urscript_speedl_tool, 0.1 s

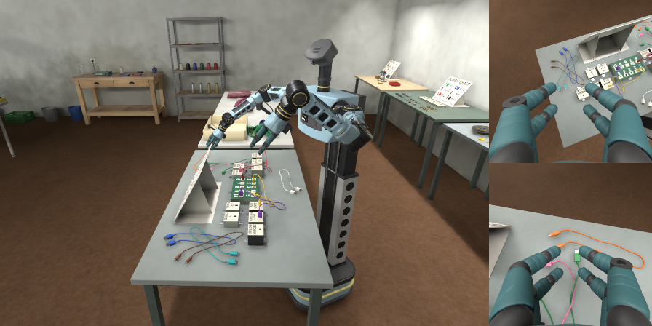R -247 738 1850, -59 81 -9, -16 -1 99, 24, tips 19 -21 131, 19 19 130, -19 19 130, -19 -19 130. L 47 384 967, -51 83 22, 39 0 92, 40, tips 19 28 131, 19 -28 131, -19 -28 131, -19 28 131. Base. Camera 888, -1 43 90, 100 2 0

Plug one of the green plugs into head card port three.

speedl(in_tool([-0.028, 0.017, 0.058, 0.01, 0.36, 0.00]), a=5) # right
rq_move(181) # right
set_thumb([0.000, 0.000, 0.000]) # right
set_index([0.000, 0.000, 0.000]) # right
set_middle([0.000, 0.000, 0.000]) # right
set_ring([0.000, 0.000, 0.000]) # right
speedl(in_tool([0.003, 0.004, 0.000, 0.00, 0.00, 0.00]), a=5) # left
rq_move(163) # left
set_thumb([0.000, 0.000, 0.000]) # left
set_index([0.000, 0.000, 0.000]) # left
set_middle([0.000, 0.000, 0.000]) # left
set_ring([0.000, 0.000, 0.000]) # left
set_base([0.000, 0.000, 0.00])
